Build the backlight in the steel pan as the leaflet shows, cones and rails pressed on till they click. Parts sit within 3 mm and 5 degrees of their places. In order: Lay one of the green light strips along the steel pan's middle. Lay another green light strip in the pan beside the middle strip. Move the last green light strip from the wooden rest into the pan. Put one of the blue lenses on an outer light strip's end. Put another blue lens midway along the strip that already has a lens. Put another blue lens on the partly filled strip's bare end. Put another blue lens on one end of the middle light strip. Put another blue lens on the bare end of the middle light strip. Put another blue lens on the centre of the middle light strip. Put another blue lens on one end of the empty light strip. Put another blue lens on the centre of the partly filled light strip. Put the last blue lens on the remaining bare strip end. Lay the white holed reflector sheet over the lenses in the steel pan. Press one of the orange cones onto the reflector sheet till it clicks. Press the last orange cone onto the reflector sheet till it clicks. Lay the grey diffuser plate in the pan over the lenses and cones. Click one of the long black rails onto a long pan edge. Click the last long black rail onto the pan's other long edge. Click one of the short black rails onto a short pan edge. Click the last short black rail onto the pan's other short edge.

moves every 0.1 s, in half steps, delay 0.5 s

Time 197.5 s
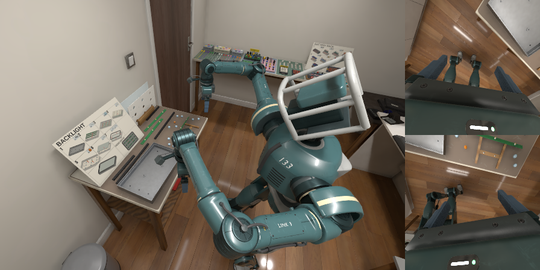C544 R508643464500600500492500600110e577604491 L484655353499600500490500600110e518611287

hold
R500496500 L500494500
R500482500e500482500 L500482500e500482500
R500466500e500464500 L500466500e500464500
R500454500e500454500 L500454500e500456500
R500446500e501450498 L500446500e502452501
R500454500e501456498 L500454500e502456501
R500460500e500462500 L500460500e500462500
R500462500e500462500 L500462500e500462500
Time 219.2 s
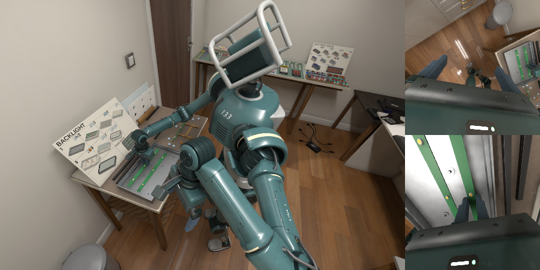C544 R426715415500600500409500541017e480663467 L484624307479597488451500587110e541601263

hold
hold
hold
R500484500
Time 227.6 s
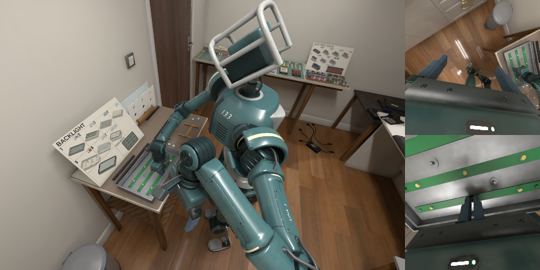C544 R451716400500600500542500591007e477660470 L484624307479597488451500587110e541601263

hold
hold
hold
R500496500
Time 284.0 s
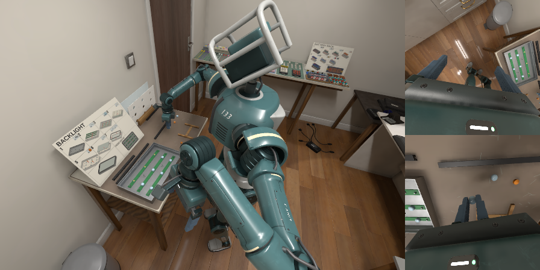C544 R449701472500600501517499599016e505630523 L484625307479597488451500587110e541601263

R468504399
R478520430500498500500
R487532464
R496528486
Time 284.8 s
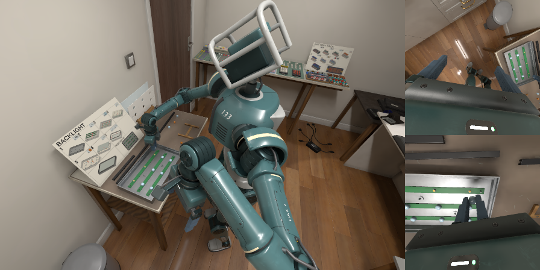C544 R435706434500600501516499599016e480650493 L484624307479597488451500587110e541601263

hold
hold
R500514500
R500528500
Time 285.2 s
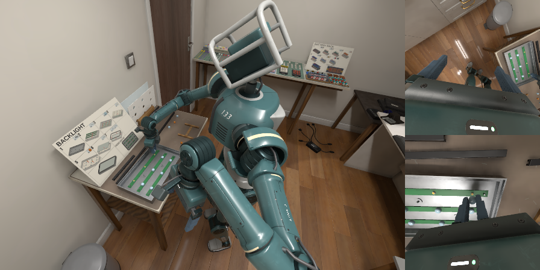C544 R435708434500600501516499599016e480651493 L484624307479597488451500587110e541601263

R500530500499500502500
R500526500
R502522501
R500516500
hold
R500502500
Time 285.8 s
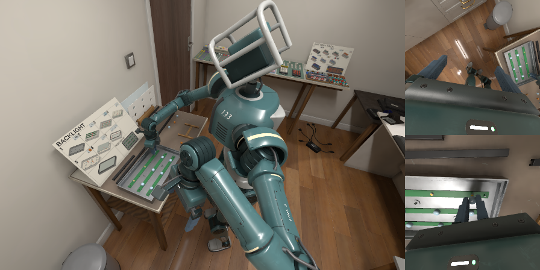C544 R435712434500600501516499599016e481652492 L484624307479597488451500587110e541601263

hold
hold
R500500500500500500514
hold
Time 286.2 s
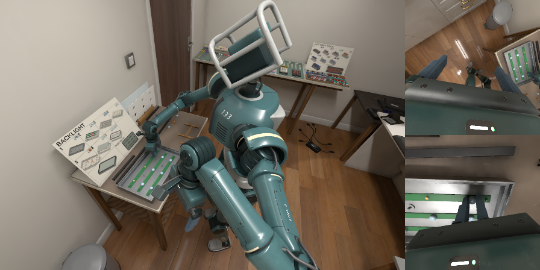C544 R435716434499600500516500599016e482653491 L484624307479597488451500587110e541601263

hold
R500500500
R500486500
R499458502e490480510
R504438518
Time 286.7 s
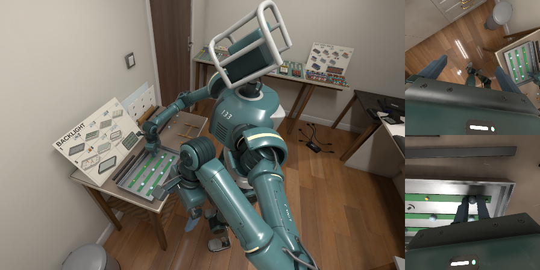C544 R435716434499600500516500599028e482653492 L484624307479597488451500587110e541601263

R513434548
R519452580
R523476605
R529496615
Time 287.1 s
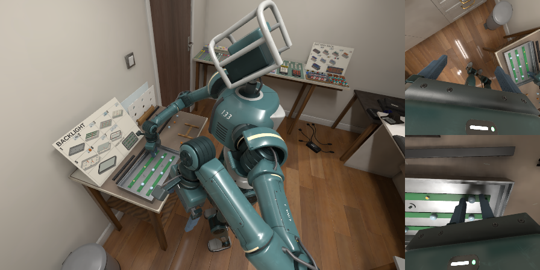C544 R435710435499600500516500599030e481652493 L484624307479597488451500587110e541601263

R530502618
R530500618
R528500617
R529500620501502498500
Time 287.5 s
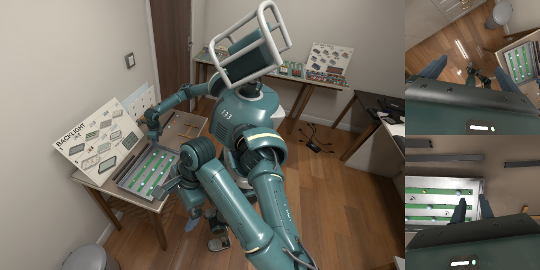C544 R439701450499600500516500599030e488644507 L484624307479597488451500587110e541601263

R529500620
R531500621
R530500618
R529500620
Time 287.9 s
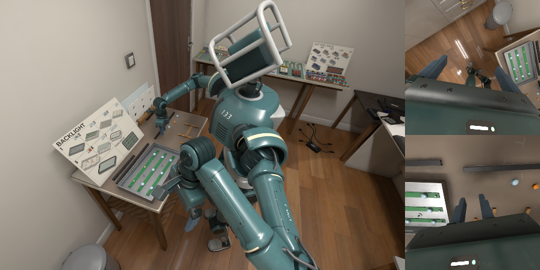C544 R447701479499600500516500599030e503632522 L484624307479597488451500587110e541601263

R528500617
R529506615
R527514603
R522528577
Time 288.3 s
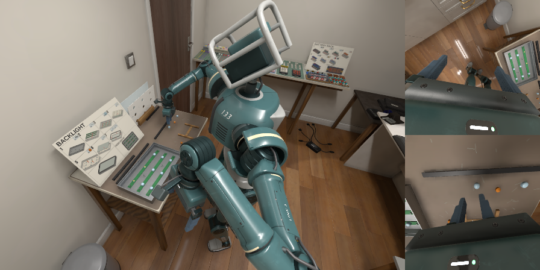C544 R454701502499600500517500599030e516615530 L484624307479597488451500587110e541601263

R512540542
R503538515
R501524503
R501512498
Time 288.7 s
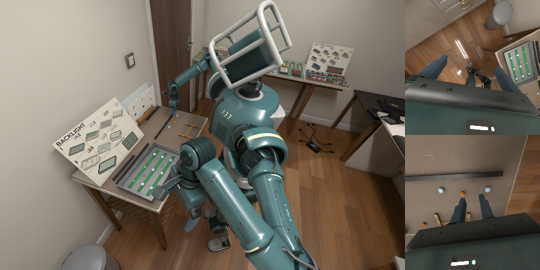C544 R460702526499600500517500599030e521604531 L484624307479597488451500587110e541601263

R501506498
hold
R500502500
R500500500498500499500
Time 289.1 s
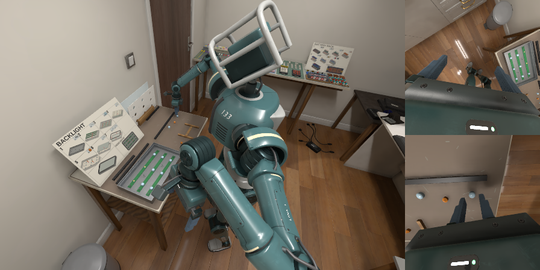C544 R462709532499600501517500599030e520607531 L484624307479597488451500587110e541601263

hold
hold
hold
R500512500
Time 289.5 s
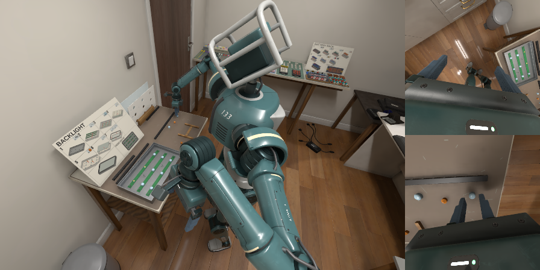C544 R462710531499600501517499599030e520608531 L484624307479597488451500587110e541601263

R501522498
R501526498500498500500
R500522500
R500518500
R500512500
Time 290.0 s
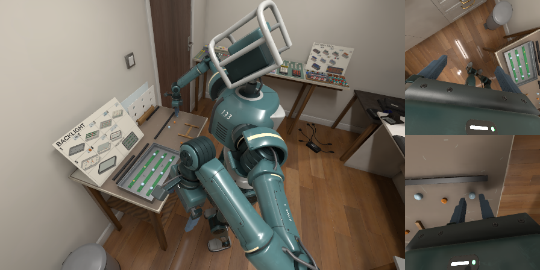C544 R462711531499600500517500599030e520609531 L484624307479597488451500587110e541601263

hold
hold
R500500500
hold
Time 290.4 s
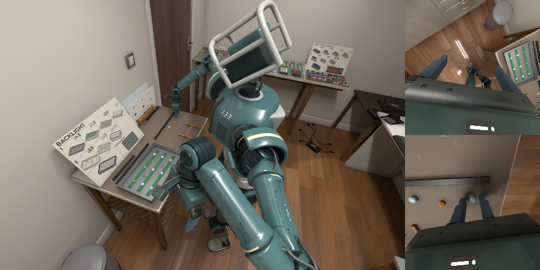C544 R462715531499600500516500599030e519612530 L484624307479597488451500587110e541601263

R500500500501500498483
hold
hold
hold
hold
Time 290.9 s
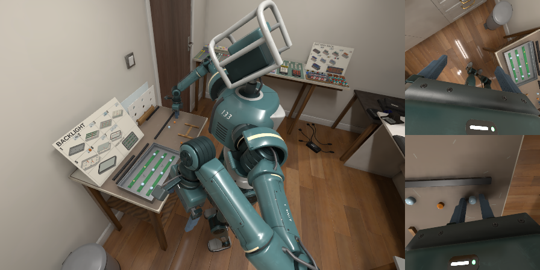C544 R462717531499600500516500599030e518613530 L484624307479597488451500587110e541601263

hold
R500468500
R498438495
R490426468
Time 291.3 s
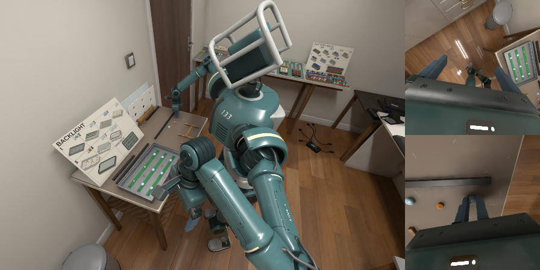C544 R462717531500600500516500599016e518613530 L484624307479597488451500587110e541601263

R481432433500500500500
R472460404
R466488385
R463500374
R461500373e453572482
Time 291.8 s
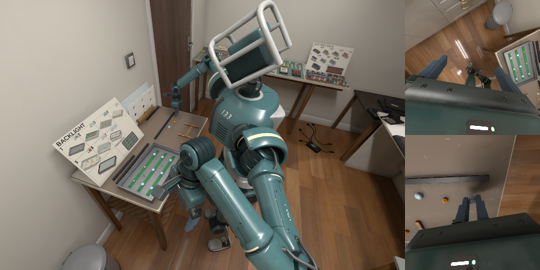C544 R460704526500600501516499599016e520606531 L484624307479597488451500587110e541601263

R464500372e444574473
R464500372499500502500
R465502373
R463500374
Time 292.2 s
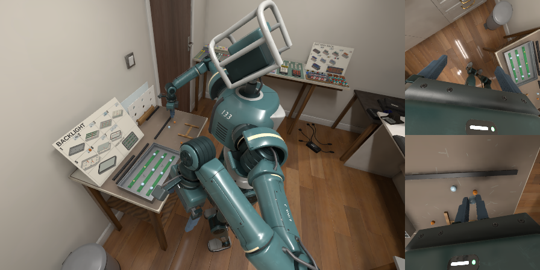C544 R454701505500600501516499599016e516614530 L484624307479597488451500587110e541601263

R464502372
R465502375
R464500372
R465500375
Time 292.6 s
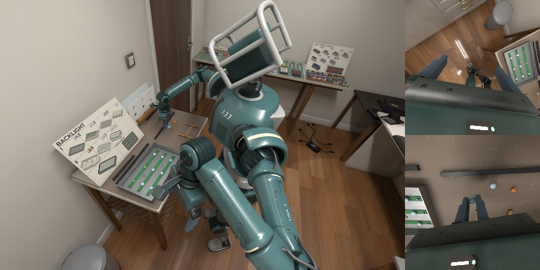C544 R444701474500600500516500599016e503631522 L484624307479597488451500587110e541601263

R465500373
R466500371e439518393
R468500381e447508395
R469504388e459504399
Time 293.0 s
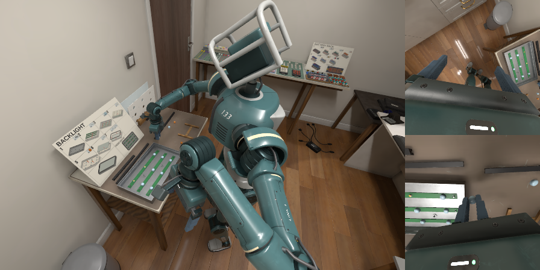C544 R436701446500600500516500599016e486645505 L484624307479597488451500587110e541601263

R479518423
R488532458
R495530484
R500518496
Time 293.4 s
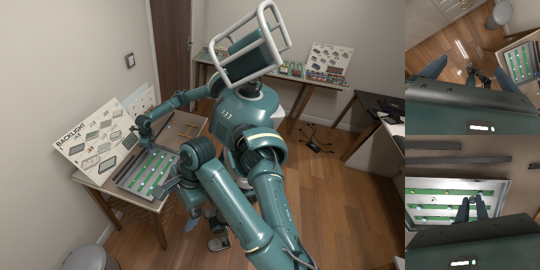C544 R427702420501600500516500599016e473650482 L484624307479597488451500587110e541601263

R499508502
hold
hold
R502500501
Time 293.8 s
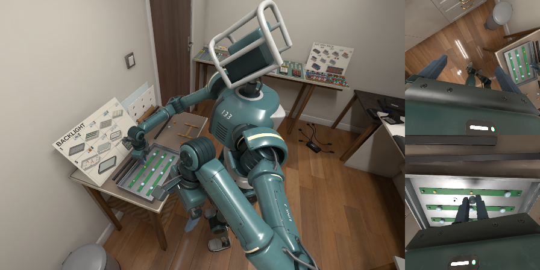C544 R425707411500600500517500599016e470651470 L484624307479597488451500587110e541601263

hold
hold
hold
R500514500
R500528500501500498500
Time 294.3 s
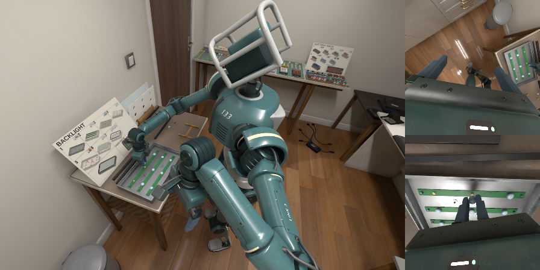C544 R425708411500600500516500599016e470651470 L484624307479597488451500587110e541601263

R501532498
R501528498
R501522498
R501514498
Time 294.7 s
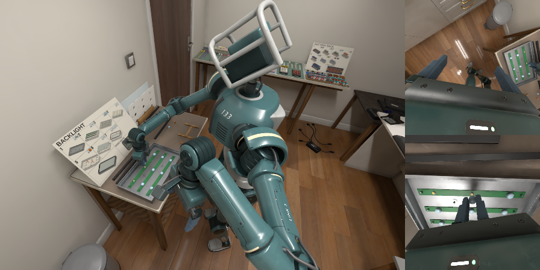C544 R425709411500600500516500599016e470652470 L484624307479597488451500587110e541601263

hold
hold
hold
R499500502500500500514
